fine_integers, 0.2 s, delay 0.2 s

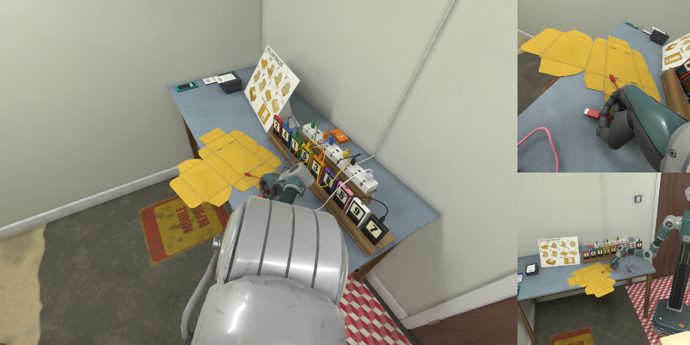R 140 -637 808, 24 19 -95, 63 -77 0, 0, tips 17 37 107, 19 53 108, 6 44 74, -10 40 66, -21 39 60. Base. Head -80 49. Camera 64 -83 1590, 12 -65 -76, -98 -18 0
14042,-63710,80813,-28327,-10116,-4416,0,1732,3670,10651,1926,5330,10826,627,4374,7438,-975,3987,6636,-2115,3916,5987,0,0,0,-13935,8522

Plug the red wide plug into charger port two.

14038,-63715,80820,-28332,-10118,-4410,0,1812,4078,10467,1985,4807,10538,626,4375,7344,-975,4037,6486,-2104,3916,5889,-7,5,0,-13926,8523
